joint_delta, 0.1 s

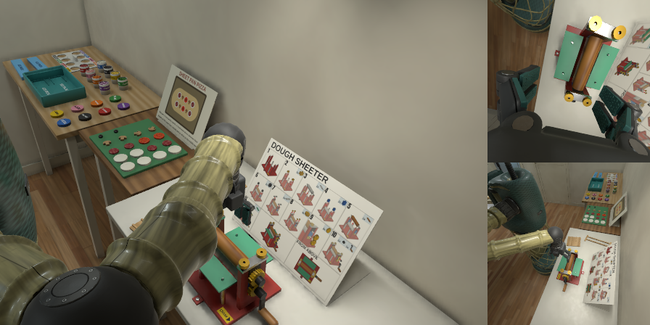R joints 128 59 53 124 -75 -77 -46, 597 -276 261, 0 1 -100, 97 23 0, 100. Torso joints 716. Base. Camera 342 -881 913, 36 73 -58, 91 -42 3

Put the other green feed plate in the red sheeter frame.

R510497503496511491497500
